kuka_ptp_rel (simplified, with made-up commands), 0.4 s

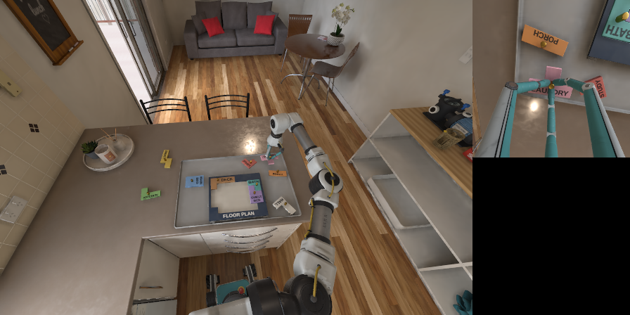R joints 92 41 -82 46 -96 95 120, 703 -366 67, 1 0 -100, 41 91 0, 7, tips 0 -9 199, 8 5 199, -10 6 199. Torso joints 342. Base. Camera 90 -24 959, 59 -12 -80, -20 -98 0

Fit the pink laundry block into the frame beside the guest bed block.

PTP_REL {A1 -0.36, A2 4.54, A3 0.44, A4 14.53, A5 1.55, A6 1.52, A7 -14.50}
